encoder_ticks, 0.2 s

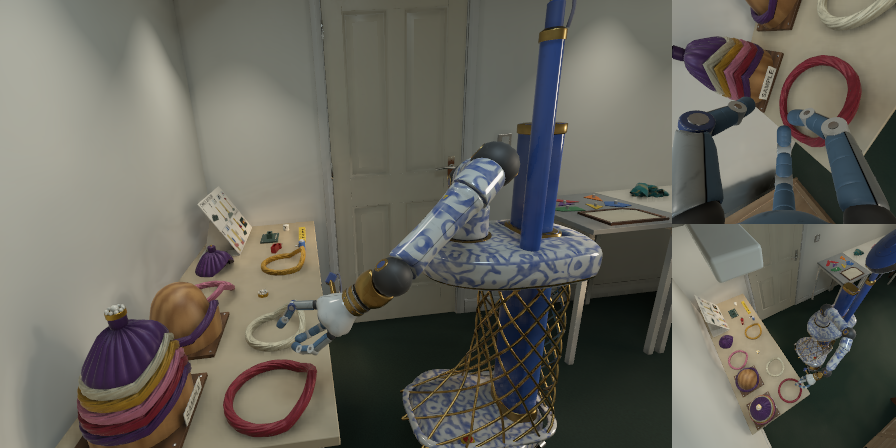R joints -78 68 -45 81 -26 27 -79, 595 372 161, 78 -21 -59, -57 16 -80, 33, tips 0 -47 147, 12 7 146, -12 7 146. Torso joints 584. Base. Camera 544 1010 610, -7 -95 -30, -99 10 -7
1158,2823,1540,2970,1755,2356,1145,33,0,-47,147,12,7,146,-12,7,146,584,0,0,2048

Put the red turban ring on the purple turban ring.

1137,2818,1533,2997,1751,2341,1156,33,0,-46,147,12,7,146,-12,7,146,584,0,0,2048
